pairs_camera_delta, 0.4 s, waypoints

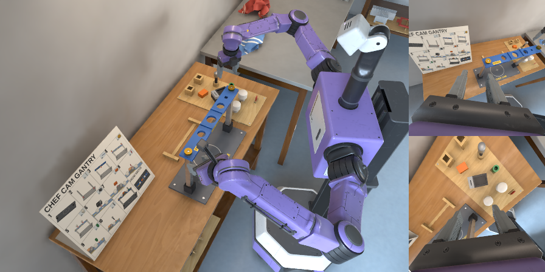R 104 -292 1591, -5 57 82, 89 -34 29, 68. L -18 85 1047, -44 -6 90, 82 -44 37, 42. Camera 1269, 1 -63 -78

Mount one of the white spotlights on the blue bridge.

R: position x=+27 y=+2 z=+68 rotation rx=+7.0 ry=-27.5 rz=-23.6 | L: position x=+1 y=+4 z=-9 rotation rx=+1.4 ry=-1.9 rz=-1.2
